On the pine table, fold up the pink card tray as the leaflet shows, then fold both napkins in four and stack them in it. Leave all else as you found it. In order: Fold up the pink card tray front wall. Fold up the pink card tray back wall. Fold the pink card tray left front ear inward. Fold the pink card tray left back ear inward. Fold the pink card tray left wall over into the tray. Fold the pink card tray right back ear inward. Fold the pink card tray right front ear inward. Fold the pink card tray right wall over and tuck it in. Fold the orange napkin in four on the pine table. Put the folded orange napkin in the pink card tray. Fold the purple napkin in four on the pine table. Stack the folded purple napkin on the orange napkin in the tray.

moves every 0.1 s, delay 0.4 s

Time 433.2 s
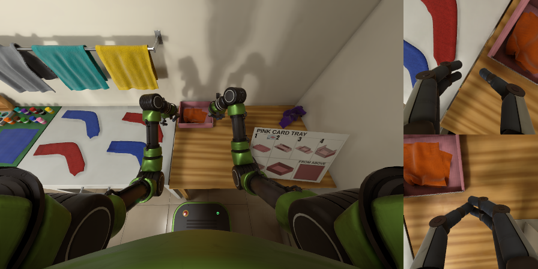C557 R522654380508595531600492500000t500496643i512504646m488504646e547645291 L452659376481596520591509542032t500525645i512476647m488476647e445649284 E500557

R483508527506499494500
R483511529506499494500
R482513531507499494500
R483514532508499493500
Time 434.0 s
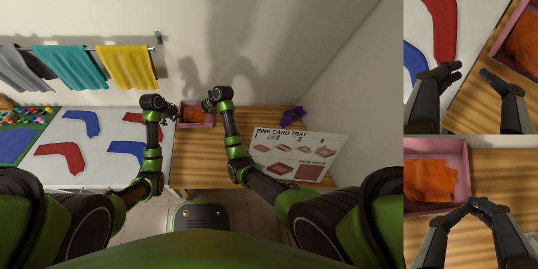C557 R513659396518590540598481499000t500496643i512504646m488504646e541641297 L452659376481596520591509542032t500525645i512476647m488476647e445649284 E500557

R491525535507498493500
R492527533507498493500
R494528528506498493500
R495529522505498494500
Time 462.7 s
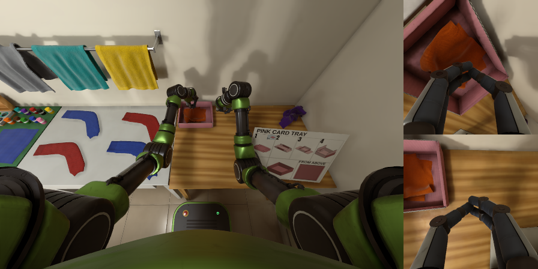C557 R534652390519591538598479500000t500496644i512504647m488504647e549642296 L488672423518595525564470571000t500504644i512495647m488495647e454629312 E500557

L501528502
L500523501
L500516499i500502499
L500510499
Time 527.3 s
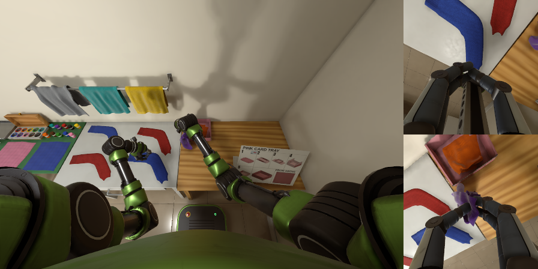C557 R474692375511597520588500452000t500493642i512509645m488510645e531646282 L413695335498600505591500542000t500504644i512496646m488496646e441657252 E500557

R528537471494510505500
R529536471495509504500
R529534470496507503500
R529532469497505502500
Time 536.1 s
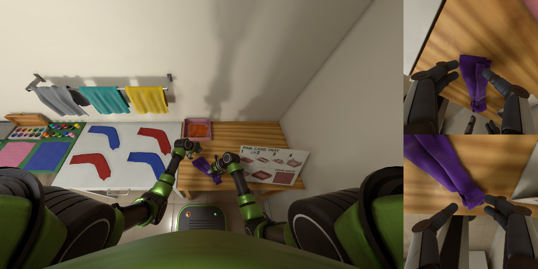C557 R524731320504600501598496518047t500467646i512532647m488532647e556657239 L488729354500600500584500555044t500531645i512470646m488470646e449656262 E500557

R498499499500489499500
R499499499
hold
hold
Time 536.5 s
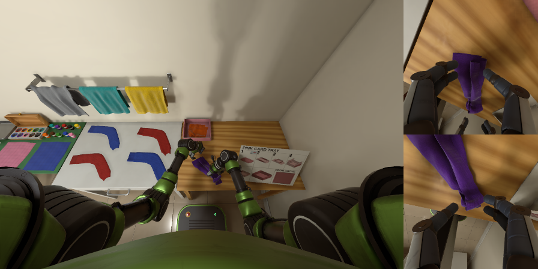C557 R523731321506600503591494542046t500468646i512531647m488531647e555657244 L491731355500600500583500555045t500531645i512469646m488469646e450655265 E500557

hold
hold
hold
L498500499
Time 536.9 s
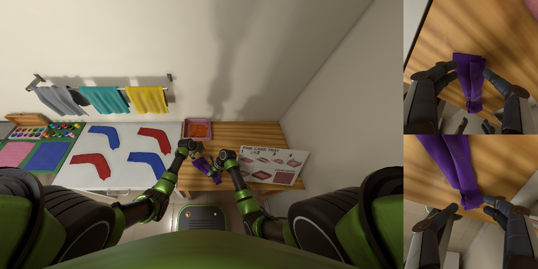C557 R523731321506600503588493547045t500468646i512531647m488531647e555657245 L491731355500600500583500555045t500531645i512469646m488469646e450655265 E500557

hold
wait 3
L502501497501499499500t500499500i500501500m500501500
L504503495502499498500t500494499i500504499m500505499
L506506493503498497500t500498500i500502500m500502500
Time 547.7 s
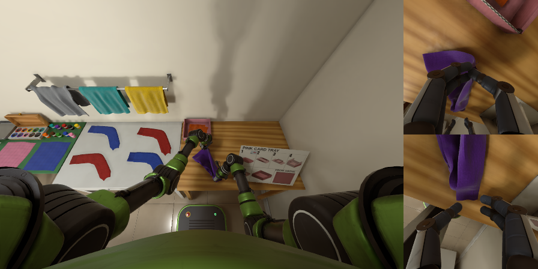C557 R532741315500600500586500551033t500475645i512525646m488525647e555657242 L508733371503600502589497545000t500504641i512494644m488493644e461646288 E500557

R500513500m500496501
R500512499t500502500i500499500m500499500
R500512499t500510497i500493498m500493498
R499510499t500502500i500499500m500498500
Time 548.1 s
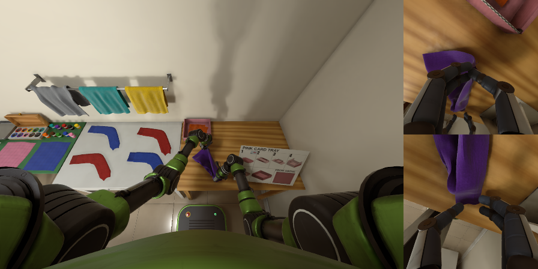C557 R532745315497600498586503550026t500479645i512522646m488522646e555657245 L508733371503600502589497545000t500504641i512494644m488493644e461646288 E500557

R499509499t500507498i500494499m500493499
R499508499t500495502i500501501m500502501
R500505499i500501501
hold
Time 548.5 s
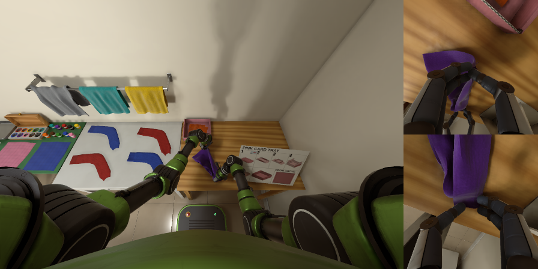C557 R532749315497600498587503550016t500484644i512518645m488518646e554657247 L508733371503600502589497545000t500504641i512494644m488493644e461646288 E500557

Ri500503501m500504501
hold
Ri500504502m500504502
Ri500505502m500505502
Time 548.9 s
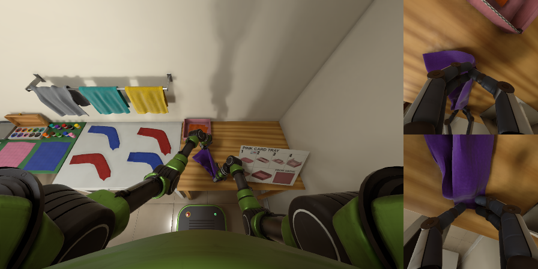C557 R532751316497600498587503550017t500482645i512516645m488516646e554657248 L508733371503600502589497545000t500504641i512494644m488493644e461646288 E500557

Rt500498500
R500501499499501502500m500506502
R500500500498503505500i500506503
R501500501498505507500m500506502
R502500501498508507500i500506502m500506502
R503500501499509506500t500501500i500506502
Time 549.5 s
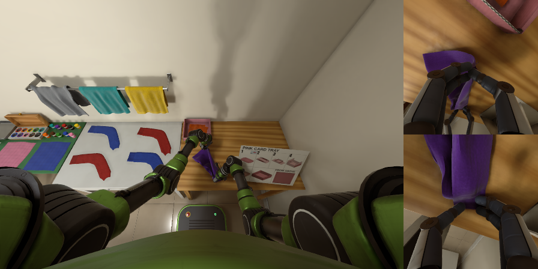C557 R532751316497600498587503550018t500481645i512516646m488516646e554657248 L508733372503600502589497545000t500504641i512494644m488493644e461646288 E500557

R504501500500510504500
R505501500500509502500
R506501500500508501500
R507502501500507501500
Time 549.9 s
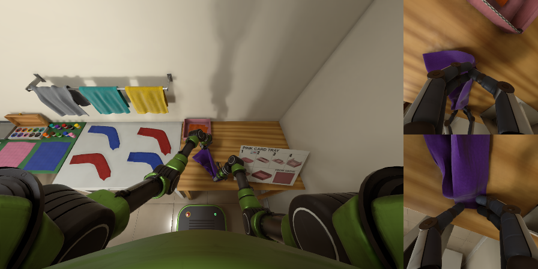C557 R532751316492600497588509546021t500480645i512518647m488518646e555657249 L508733372503600502589497545000t500504641i512494644m488493644e461646288 E500557

R507502501501507501500
R507502501501506500500
R507502500i500505501
R506502500501501497500
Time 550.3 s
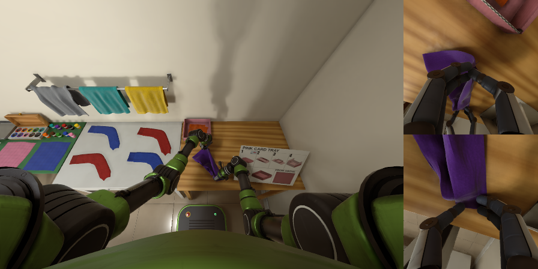C557 R533751317488599498592512536021t500481645i512519647m488519647e555657248 L508733372503600502589497545000t500504641i512494644m488493644e461646288 E500557

R505503499501499494500
R502503499501498491500i500504501
R501504498501497489500
R499504498501497490500i500503501
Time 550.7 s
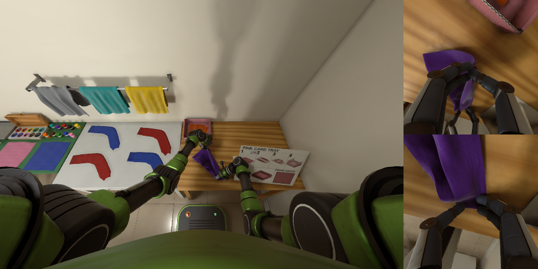C557 R536751318488599499594512531021t500481645i512519647m488519647e555657247 L508733372503600502589497545000t500504641i512494644m488493644e461646288 E500557

hold
Ri500503501
Rm500503501
Rt500499501
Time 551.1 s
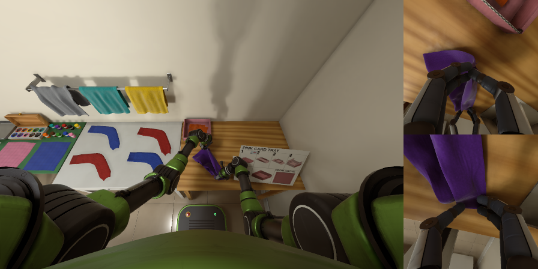C557 R537751318497600500594503533021t500481645i512519647m488519647e555657246 L508733372503600502589497545000t500504641i512494644m488493644e461646288 E500557

Ri500502500m500502501
Ri500501500m500501500
Rt500505498i500494498m500494498
R501502498t500511496i500489497m500489497
Rt500515494i500486495m500486495
hold
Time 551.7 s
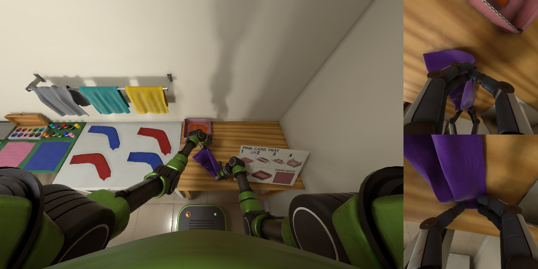C557 R536751318501600501594499534022t500481645i512521647m488520647e555657246 L508733372503600502589497545000t500504641i512494644m488493644e461646288 E500557

Rt500505499i500495499m500495499
Rt500501501i500498500m500499501
Rt500500501m500500501
Rt500502500i500496500m500498500
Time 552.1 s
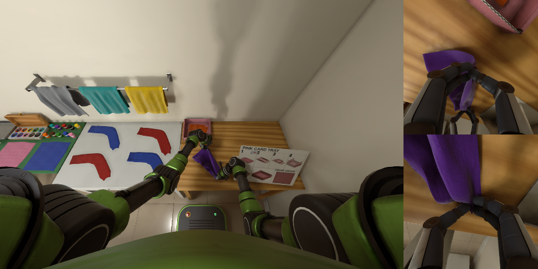C557 R536752317501600501594499534000t500492641i512510644m488509643e554657245 L508733371503600501589497545000t500504641i512494644m488493644e461646288 E500557

Rt500504499i500495499m500497499
Rt500506498i500494498m500495498
Rt500510496i500491497m500492497
Rt500511495i500489496m500490496
Rt500513494i500488495m500489496
Rt500514493i500487494m500489495
hold
Ri500487495m500489495
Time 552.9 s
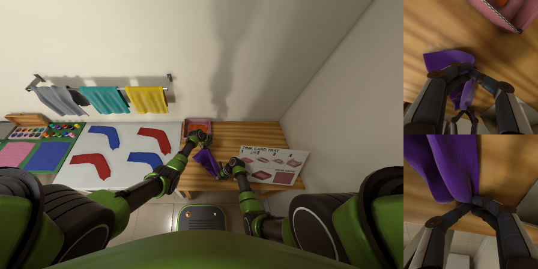C557 R537752317501600501594499534000t500492642i512509645m488508644e555657245 L508733371503600502589497545000t500504641i512494644m488493644e461646288 E500557

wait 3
R498497499 L499500499500501500500
R497493499499499500500
R496488498499498500500 L499499500
R495485498499497500500m500489495 L498499500500501500500
R494484498500496500500i500487494m500490496 L497499500500502500500
R493483499500496501500t500512494
R492482499500496501500 L497499500500502500500
R492481499500496501500 L497499500
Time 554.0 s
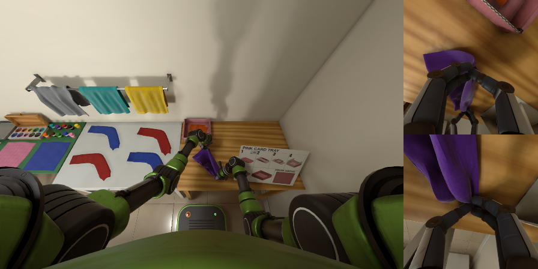C557 R536750317501600500594499535000t500494642i512509645m488507644e554657245 L508733371503600501589497545000t500504641i512494644m488493644e461646288 E500557

R491480498m500489495 L496498500501502500500
R490479498499499501500 L495497500501503499500
R489478498499501501500 L494495500
R488478499499502501500 L493492500500503499500
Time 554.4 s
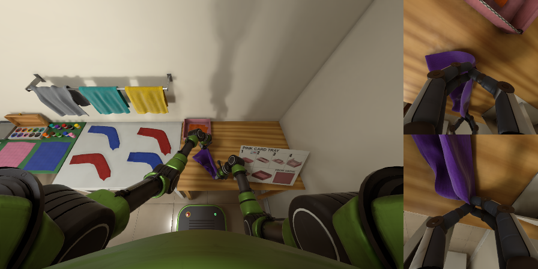C557 R534744317500600500592500539000t500495641i512507645m488506644e555657243 L507733372503600501590497543000t500504641i512494644m488493644e461645289 E500557

R487478499500503501500 L492488500500503500500
R486477499500503501500 L492485501500503500500
R485477498500503501500 L491482501500503500500
R485477498500503501500 L491481501500503500500
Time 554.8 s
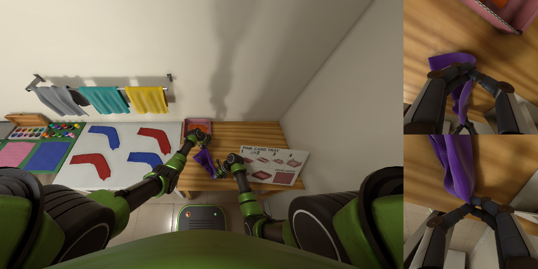C557 R531738317500600499591501541000t500495641i512507645m488506644e555657241 L506732372504600502591496541000t500504641i512494644m488493644e460646288 E500557

R484477498499503501500 L490479500500503499500
R484477499499503501500 L490478500500503499500
R483477499499503501500 L489478501500503499500
R483478499500503502500 L489479501500503500500
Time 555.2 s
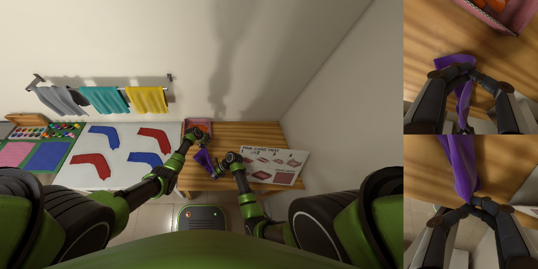C557 R526731316499600499593501538000t500495641i512507645m488506644e556657239 L504728373504600502593496537000t500504641i512494644m488493644e458647287 E500557

R483478499500503502500 L489480501501504500500
R483479499500504502500 L489481501501504499500
R483479499499504502500 L489482500502504498500
R483480499499504502500 L489483500502503498500
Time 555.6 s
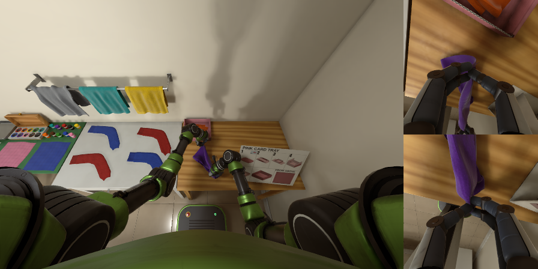C557 R522724316498600499594502535000t500495641i512507645m488506644e556657239 L501722373505600502594495535000t500504641i512494644m488493644e456648285 E500557

R482480499499503503500 L489483500502503498500
R482481499500503503500 L489483501502503498500
R483481499500503503500 L489484501502503498500
R483482499500503502500 L490485501502503498500
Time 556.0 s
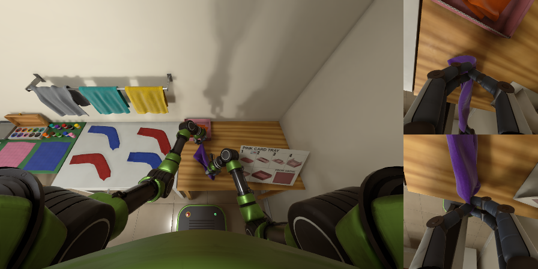C557 R516717316496600498595505530000t500495641i512507645m488506644e556657239 L497715374506600503595493530000t500504641i512494644m488493644e454649284 E500557

R484483499499503502500 L489485500501503499500
R484484499499503502500 L490485500501503499500
R484485499499503502500 L490486500501503499500
R485486499500503502500 L491487500502503498500
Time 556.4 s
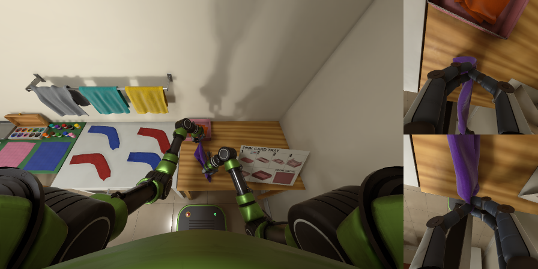C557 R511712316493600498596507528000t500495641i512507645m488506644e557657239 L494711374508600505596491527000t500504641i512494644m488493644e453649283 E500557

R486487498500503502500 L491488500
R487489498500502502500 L491488500502502498500
R488490499500502502500 L492489500501502499500
R489491499500502502500 L493491500501502499500
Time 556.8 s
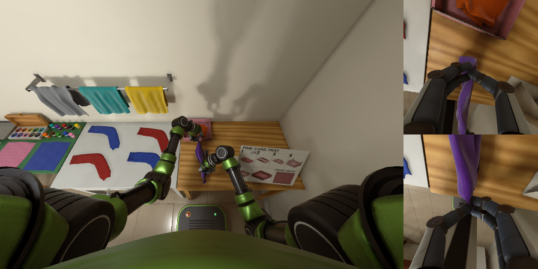C557 R505706316491600497597510524000t500495641i512507645m488506644e557657241 L491706375510599506596489524000t500504641i512494644m488493644e451650282 E500557

L495493500
hold
R499498499
hold
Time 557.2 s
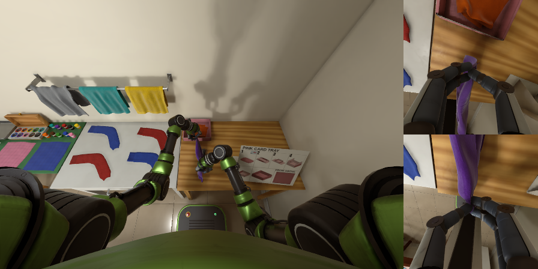C557 R501702316489599497597512521000t500495641i512507645m488506644e556657241 L488702375512599507597487521000t500504641i512494644m488493644e450650282 E500557

hold
hold
hold
hold
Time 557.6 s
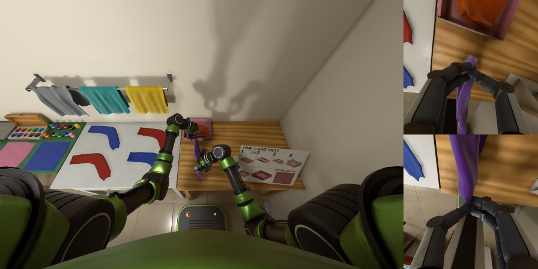C557 R500701316488599498597513520000t500495641i512507645m488506644e557657241 L487701375513599508597486520000t500504641i512494644m488493644e450650282 E500557

hold
hold
hold
hold
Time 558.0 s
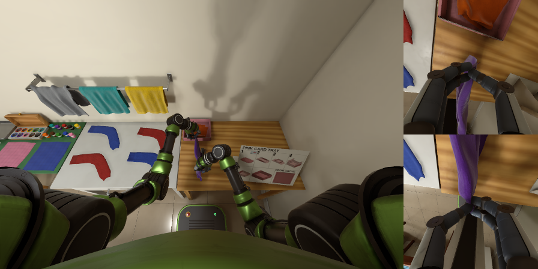C557 R500701316488599498597513520000t500495641i512507645m488506644e556657241 L487701375513599508597486520000t500504641i512494644m488493644e450650282 E500557

hold
hold
hold
hold
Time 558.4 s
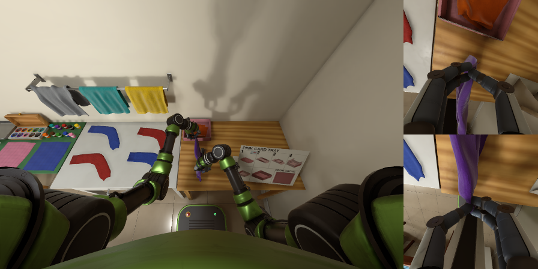C557 R500701316488599498597513520000t500495641i512507645m488506644e556657241 L487701375513599508597486520000t500504641i512494644m488493644e450650282 E500557

R498497499 L499497499501501500500
R495495499500501501500 L497494499501501499500
R492492499 L495492500
R490490498500502501500 L493490500501501499500
R488488498499502502500 L492489500502502499500
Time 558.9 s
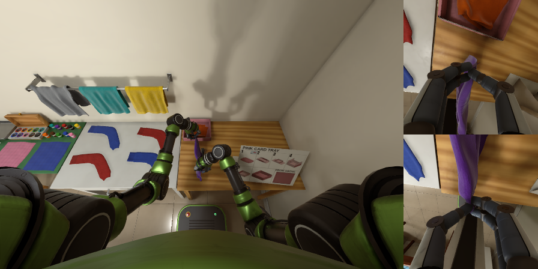C557 R500701316488599498597513520000t500495641i512507645m488506644e556657242 L487701375513599508597486520000t500504641i512494644m488493644e450650282 E500557

R487487499 L491487500502502499500
R487487499499502502500 L490487500502502498500
R486487499500502502500 L490486500502502498500
R485486498500503503500 L489486501502502498500
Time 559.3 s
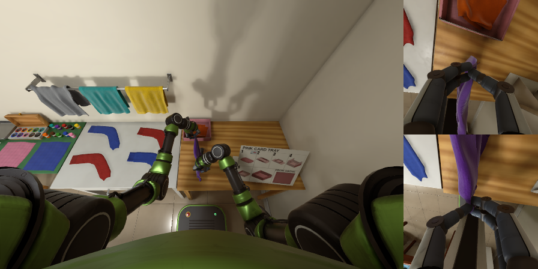C557 R497699316487599497597513519000t500495641i512507645m488506644e556657242 L486699376514599509597485519000t500504641i512494644m488493644e449650282 E500557

R484486498500503503500 L488486500501502499500
R483485498500503503500 L488485501501502498500
R483486498500502503500 L488485500502503498500
R483486499500502503500 L488486500
